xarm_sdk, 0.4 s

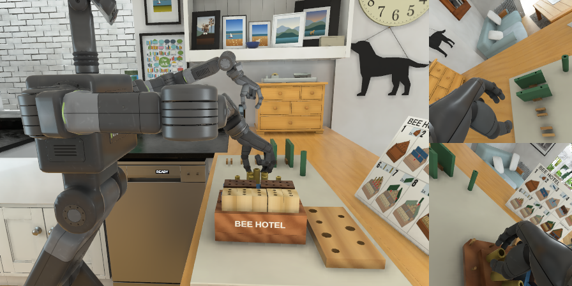R 467 39 119, 0 7 -100, 97 23 2, 28, tips 16 25 125, 21 68 126, 4 67 125, -10 40 66, -21 39 60. L 470 498 265, 1 0 -100, -94 -34 0, 44, tips 15 -17 125, 24 -76 126, 6 -76 125, -10 -40 67, -21 -39 60. Base. Camera 408 -805 404, -8 97 -23, 100 7 -2
right.set_servo_cartesian([466.6, 38.6, 118.5, 179.1, -3.8, 103.2])
right.set_gripper_position(245)
right.move_thumb(15.7, 25.1, 124.6)
right.move_index(21.4, 68.1, 126.3)
right.move_middle(4.5, 67.4, 125.3)
right.move_ring(-9.8, 40.3, 66.3)
right.move_little(-21.0, 38.8, 59.6)
left.set_servo_cartesian([469.9, 498.1, 265.0, -179.7, -0.2, -70.3])
left.set_gripper_position(391)
left.move_thumb(15.5, -17.0, 124.8)
left.move_index(23.6, -75.8, 125.8)
left.move_middle(6.0, -76.4, 125.5)
left.move_ring(-9.9, -40.1, 66.5)
left.move_little(-21.0, -39.3, 59.8)
base.move(0.0, 0.0, 0.0)

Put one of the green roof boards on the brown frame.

right.set_servo_cartesian([466.8, 38.6, 147.1, 179.0, -3.8, 103.2])
right.set_gripper_position(254)
right.move_thumb(14.9, 24.7, 124.7)
right.move_index(23.3, 68.5, 125.3)
right.move_middle(5.5, 68.1, 125.6)
right.move_ring(-9.2, 40.4, 66.1)
right.move_little(-21.5, 38.8, 59.6)
left.set_servo_cartesian([470.0, 498.2, 264.9, -179.7, -0.2, -70.3])
left.set_gripper_position(389)
left.move_thumb(15.4, -17.1, 124.8)
left.move_index(23.0, -76.4, 126.0)
left.move_middle(6.2, -76.5, 125.5)
left.move_ring(-9.9, -40.1, 66.7)
left.move_little(-21.5, -39.4, 59.8)
